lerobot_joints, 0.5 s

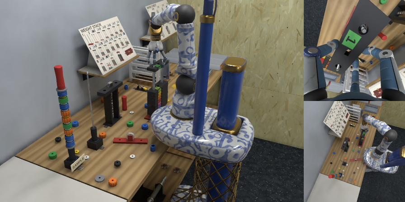R joints -79 3 -117 114 2 66 -40, 335 -206 340, 0 -2 -100, 100 2 0, 50, tips 0 -47 147, 17 18 144, -22 17 144. Torso joints 587. Base. Camera -384 1286 955, 40 -79 -46, -90 -45 0
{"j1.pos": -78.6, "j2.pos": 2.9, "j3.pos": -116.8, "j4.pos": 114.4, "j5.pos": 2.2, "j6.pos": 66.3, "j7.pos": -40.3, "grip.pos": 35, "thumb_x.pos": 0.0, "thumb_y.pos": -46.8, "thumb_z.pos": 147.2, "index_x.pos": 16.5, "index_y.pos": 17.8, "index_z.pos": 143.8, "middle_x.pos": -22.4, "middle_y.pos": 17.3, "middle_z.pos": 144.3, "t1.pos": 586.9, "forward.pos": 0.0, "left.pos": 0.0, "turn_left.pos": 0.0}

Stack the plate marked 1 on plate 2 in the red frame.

{"j1.pos": -78.4, "j2.pos": 2.7, "j3.pos": -116.4, "j4.pos": 115.0, "j5.pos": 1.8, "j6.pos": 65.6, "j7.pos": -40.0, "grip.pos": 25, "thumb_x.pos": 0.0, "thumb_y.pos": -13.4, "thumb_z.pos": 137.2, "index_x.pos": 9.6, "index_y.pos": -7.8, "index_z.pos": 134.1, "middle_x.pos": -19.0, "middle_y.pos": 0.8, "middle_z.pos": 139.3, "t1.pos": 587.3, "forward.pos": 0.0, "left.pos": 0.0, "turn_left.pos": 0.0}
